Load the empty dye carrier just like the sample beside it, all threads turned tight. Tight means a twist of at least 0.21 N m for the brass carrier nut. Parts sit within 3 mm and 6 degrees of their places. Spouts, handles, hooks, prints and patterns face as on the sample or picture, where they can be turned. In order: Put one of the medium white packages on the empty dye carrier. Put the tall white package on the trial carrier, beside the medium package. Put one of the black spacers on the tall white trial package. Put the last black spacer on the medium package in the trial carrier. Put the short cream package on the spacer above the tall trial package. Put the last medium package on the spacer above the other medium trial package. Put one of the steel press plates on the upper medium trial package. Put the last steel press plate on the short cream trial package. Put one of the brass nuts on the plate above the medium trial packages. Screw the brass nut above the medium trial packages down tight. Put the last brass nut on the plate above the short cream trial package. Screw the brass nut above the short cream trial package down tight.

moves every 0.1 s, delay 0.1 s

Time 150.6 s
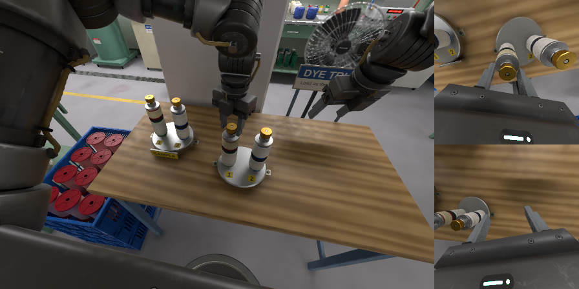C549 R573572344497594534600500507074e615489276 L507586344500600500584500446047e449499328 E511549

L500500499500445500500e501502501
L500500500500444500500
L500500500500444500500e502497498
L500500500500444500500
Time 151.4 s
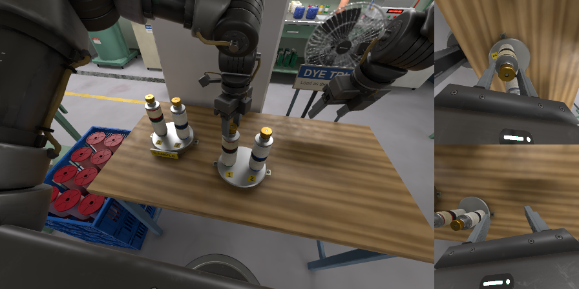C549 R573571344497594534600500507074e615490276 L507586344500600500546500589047e449500328 E511549

L500500500500465500500
hold
hold
L500500500500500500460
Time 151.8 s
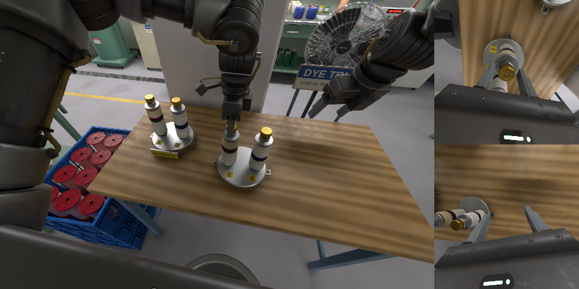C549 R573571344497594534600500507074e615489276 L507586344499600500517500599047e449500328 E511549

L500500500500500500460
L500500500500500500460
L500500500500500500460
hold
hold
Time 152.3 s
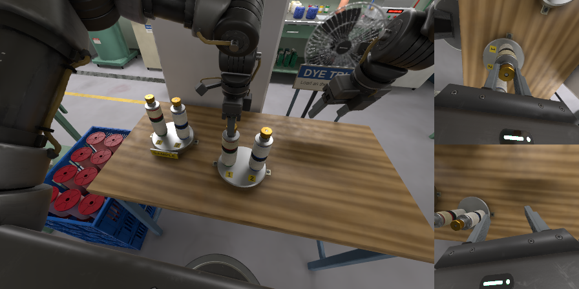C549 R573571344497594534600500507074e615489276 L507586344499600500517500599030e449500328 E511549

L500500500500504500500
L500500500500521500500
L500500499500540500500e502491494
L500500499500551500500
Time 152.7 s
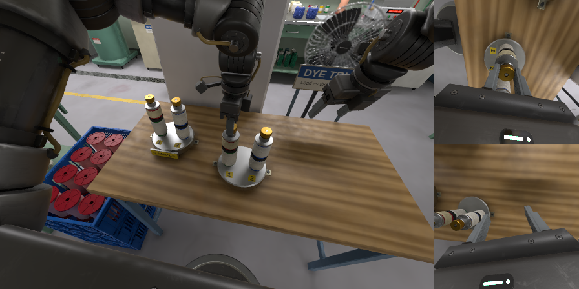C549 R573571344497594534600500507074e615489276 L507586344499600500534500594030e449500328 E511549

L500500499499555500500
L500500499499555500500
L499500499499554500500e504489491
L499500498499553500500
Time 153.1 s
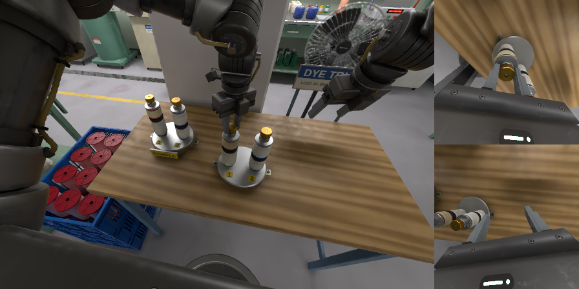C549 R573571344497594534600500507074e615489276 L507586344500600500590500545030e450496325 E511549

L499500498499554501500
L499500498500554501500
L498500498500554501500
L498500498500554501500e506489490
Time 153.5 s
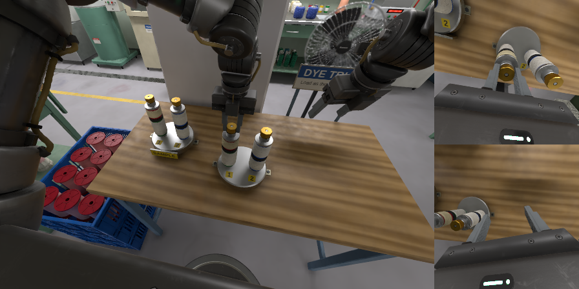C549 R573571344497594534600500507074e614489275 L508586344500600500596500471030e452492322 E511549

L498500498500554501500
L498500498500554501500
L497500499500552501500e503496496
L497500499500548501500
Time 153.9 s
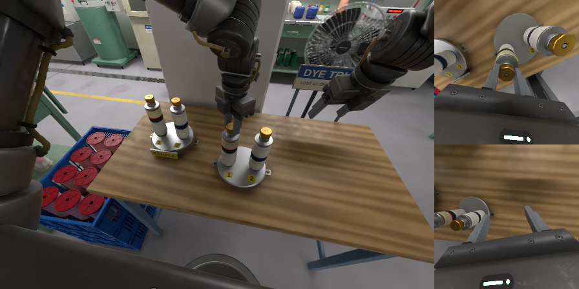C549 R573572344497594534600500507074e614489276 L508586344500600500550500413030e454488318 E511549

L497500499500542501500e501500500
L497500499500538501500
L497500500500536501500
L497500500500537501500e500500500
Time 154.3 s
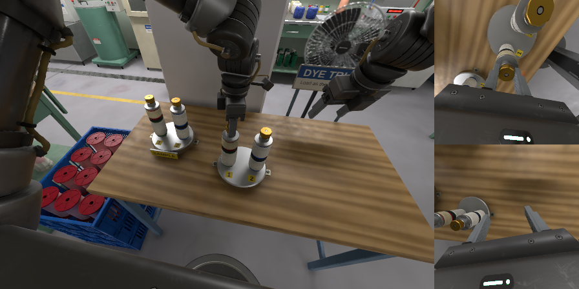C549 R573572344497594534600500507074e614490276 L508586344500600500493500400030e454488318 E511549

L497500500500535501500
L497500500500523501500e499502502
hold
hold
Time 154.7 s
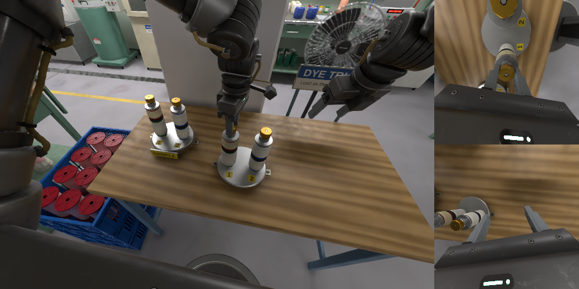C549 R573572344497594534600500507074e614490276 L508586344500600500456500410030e454488318 E511549

hold
L497500500500513500500
L497500500500525500500e500499499
L497500500500532500500e499500500
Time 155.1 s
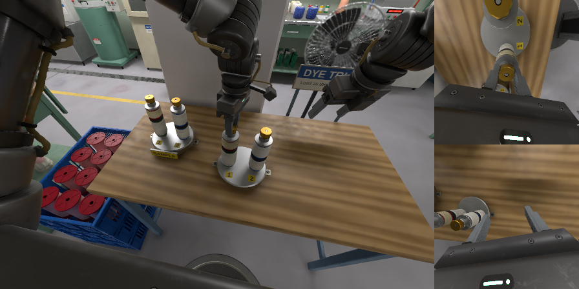C549 R573572344497594534600500507074e614490276 L508586344500600500446500416030e454488318 E511549

L497500501500530500500
L497500501500520501500
hold
hold
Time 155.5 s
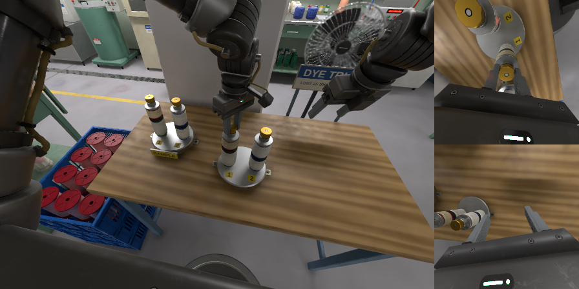C549 R573571345497594534600500507074e614490276 L508586344500600500422500438030e454488318 E511549

hold
L498500501500512501500
L498500501500524500500e498502502
L498500501500531500500
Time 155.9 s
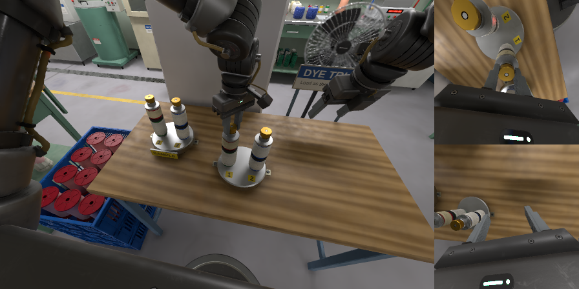C549 R573571345497594534600500507074e614490276 L508586344500600500415500447030e455488318 E511549

L498500501500529500500
L498500500500521500500
hold
hold
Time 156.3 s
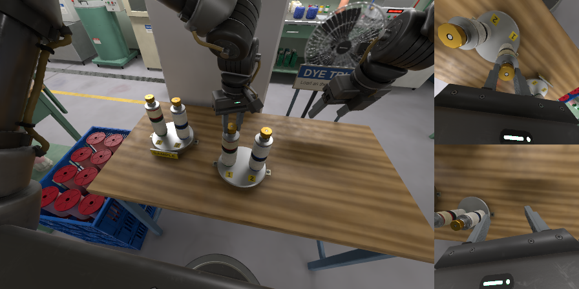C549 R573571344497594534600500507074e614489276 L507586344500600500403500476030e455487317 E511549

hold
L498500500500501501517
hold
hold
hold
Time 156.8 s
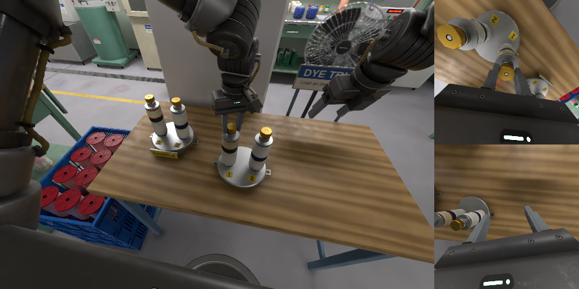C549 R573571344497594534600500507074e614489276 L507586344500600500403500477040e455487317 E511549

L500499500500496500500
L501499500501478500500
L500500500501458500500
L499500500500447500500
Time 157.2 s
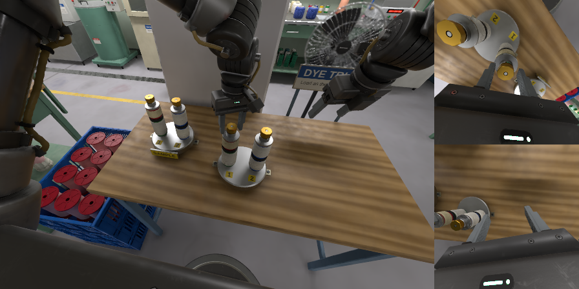C549 R573571344497594534600500507074e614489276 L507586344499600500406499466047e454487317 E511549

L499500500500448500500
L500500500500466500500
hold
hold
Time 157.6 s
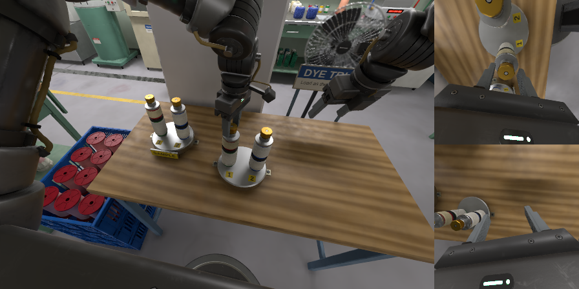C549 R573571344497594534600500507074e615489276 L507586344499600500445499416047e453491321 E511549

L500500500500500500460
L500500500500500500460
L500500500500500500460
L500500500500500500460
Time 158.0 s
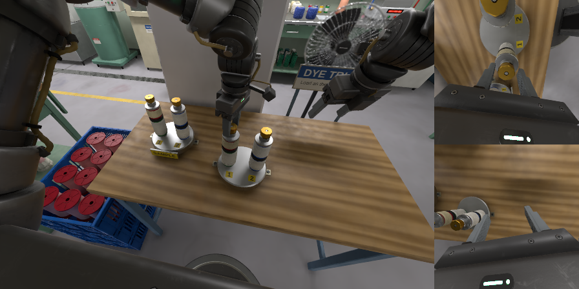C549 R573571344497594534600500507074e615489276 L507586344499600500447499415045e452491321 E511549

L500500499500500500469
hold
L500500499500502500500
L500500499500512500500
L500500499500524500500
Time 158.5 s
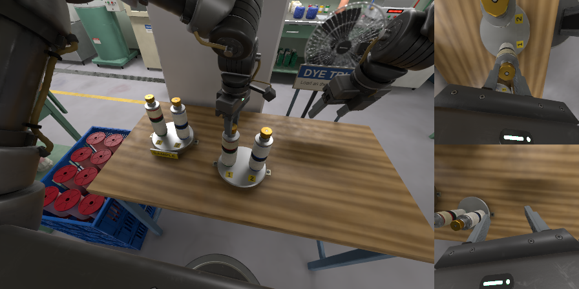C549 R573571344497594534600500507074e615489276 L507586344499600500447500415030e452491321 E511549

L500500499500531500500
L500500499500529500500
L499500499500520500500
hold
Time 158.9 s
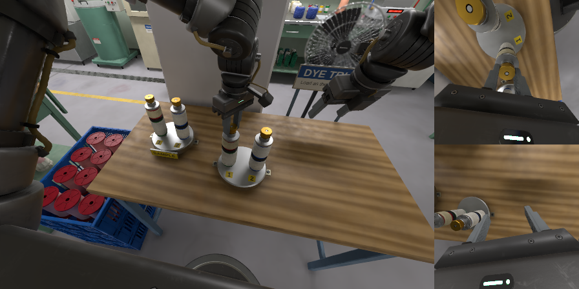C549 R573571344497594534600500507074e614489276 L507586344499600500418500442030e453489319 E511549

hold
hold
L499500498500513500500
L499500498500525500500
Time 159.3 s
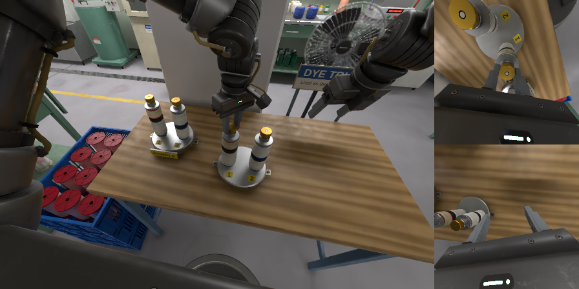C549 R573571344497594534600500507074e614489276 L507586344500600500416500445030e453489319 E511549

L499500498499531500500
L499500498499529500500
L499500498500519500500
hold
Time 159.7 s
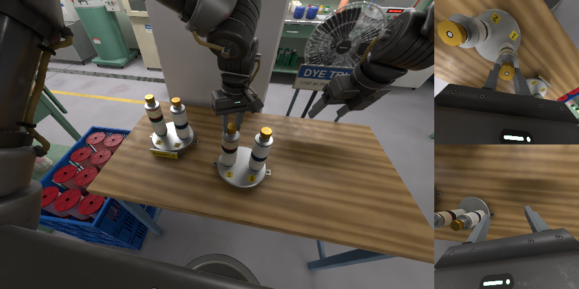C549 R573571344497594534600500507074e614489276 L507586344500600500402500478030e454488318 E511549

hold
hold
L499500498499502500517
hold
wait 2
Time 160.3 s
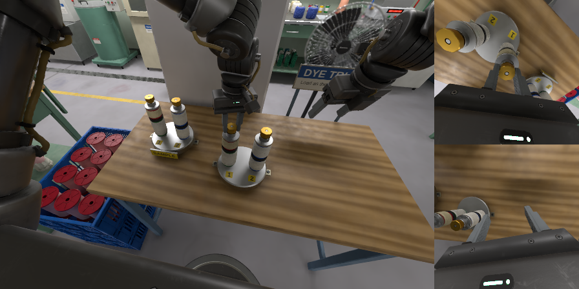C549 R573571344497594534600500507074e614489276 L507586344500600500401500485036e455487317 E511549

L499499500
hold
L500500500500488500500
L500500500500467500500
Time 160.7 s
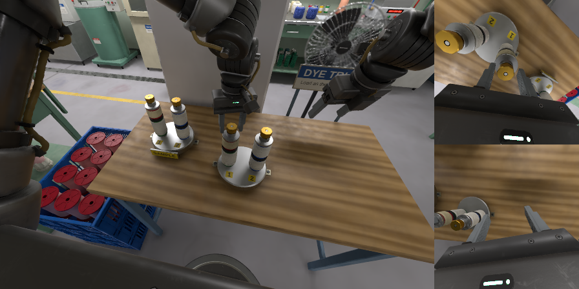C549 R573571344497594534600500507074e615489276 L507586344500600500401500485047e454488318 E511549

L500500500500451500500
L500500501500446501500
L500500500501456501500
L500500500501477500500
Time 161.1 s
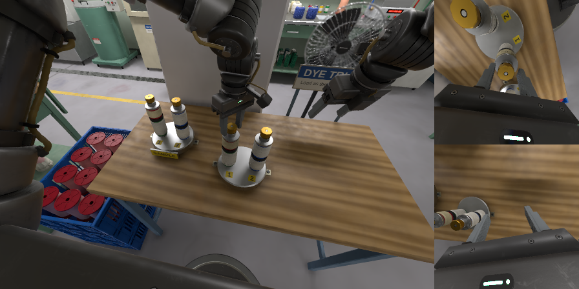C549 R573571344497594534600500507074e615489276 L507586344500600499425499434047e453490320 E511549

L500500499500493500500
hold
L500500500500500500460
L500500500500501500460
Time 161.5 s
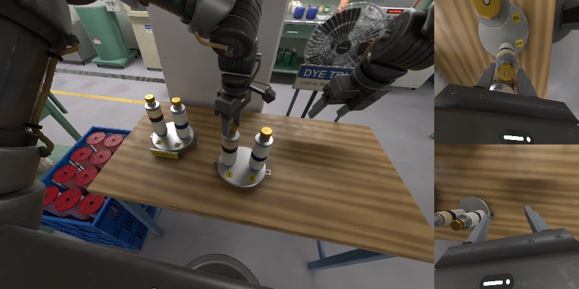C549 R573571344497594534600500507074e615489276 L507586344499600500440499420047e452492322 E511549

L500500500500501500460
L499500500500500500465
hold
L499500499
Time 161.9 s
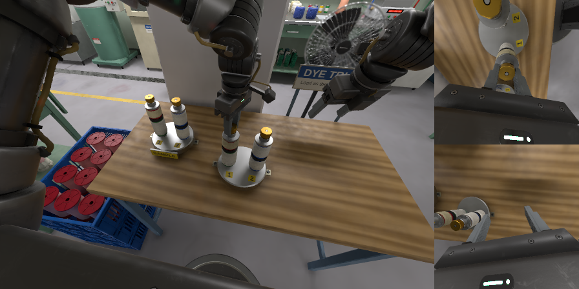C549 R573571344497594534600500507074e614489276 L507586344499600500440500420030e452492321 E511549

L499500499500507500500e501496497
L499500499500518500500
L499499499500529500500
L499499499500532500500
L499499499500526500500
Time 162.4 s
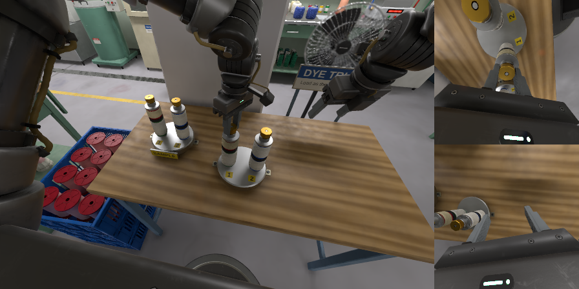C549 R573572344497594534600500507074e614490276 L507587344499600500425500433030e453490320 E511549

L499500499500516500500
hold
hold
L499500498499503500520
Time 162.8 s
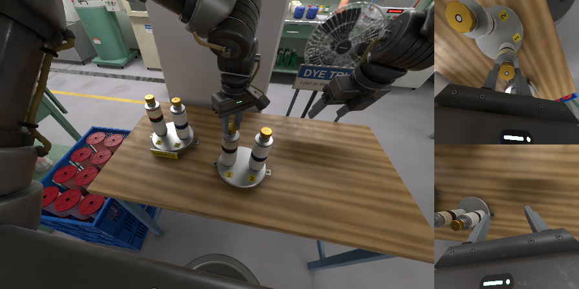C549 R573572344497594534600500507074e614490276 L507586344500600500413500451032e453489319 E511549

hold
L499500499500502500500
L500499500
hold
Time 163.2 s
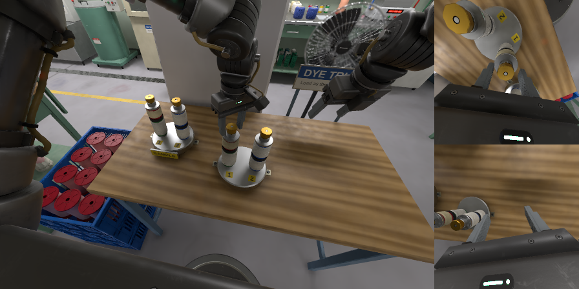C549 R573571344497594534600500507074e615490276 L507587344500600500412500452052e453489319 E511549

hold
hold
hold
L500494500
L499488500
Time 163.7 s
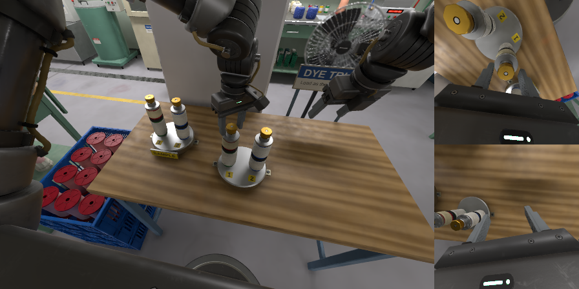C549 R573572344497594534600500507074e615490276 L507586344500600500412500453052e453489319 E511549

L496478500
L491471501
L481465503
L472464505
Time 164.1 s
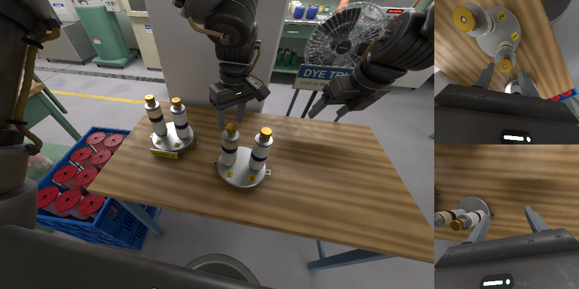C549 R573572344497594534600500507074e614490276 L506579344500600500412500453052e451485316 E511549

L468470506
L471478506
L477485505
L485491503
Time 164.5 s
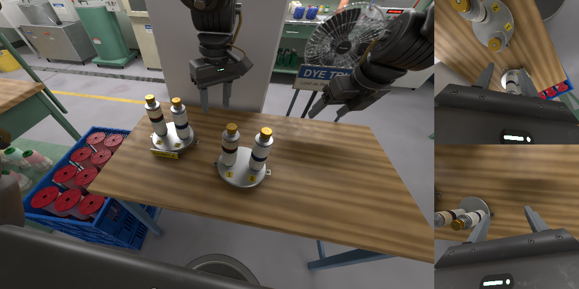C549 R573571345497594534600500507074e615490276 L494566346500600500412500453052e441478311 E511549

L493496501
hold
hold
hold
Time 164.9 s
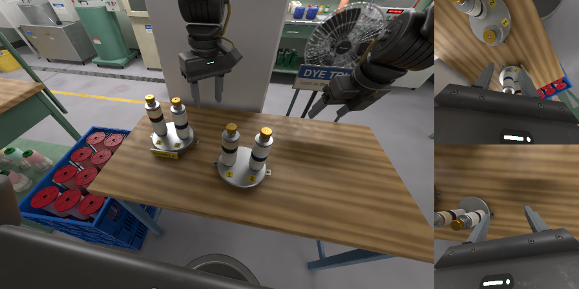C549 R573572344497594534600500507074e615490276 L490564347500600500412500453052e438477310 E511549

hold
hold
hold
hold
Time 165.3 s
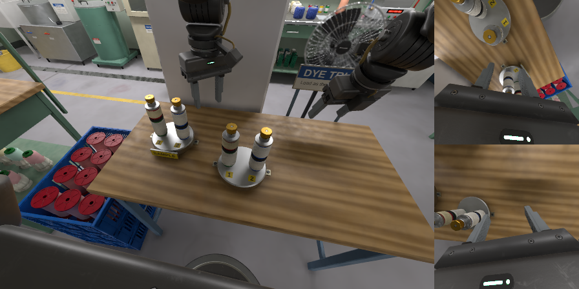C549 R573572344497594534600500507074e615490276 L490564347500600500412500453052e438477310 E511549

hold
hold
hold
hold
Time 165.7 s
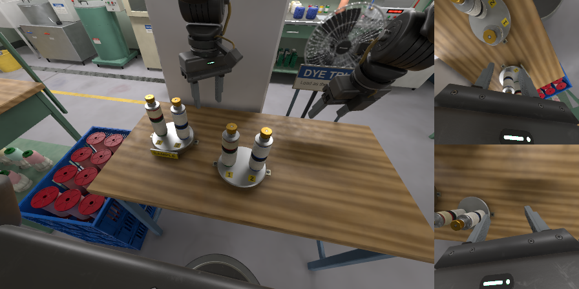C549 R573572344497594534600500507074e615490276 L490564347500600500412500453052e438477310 E511549

done
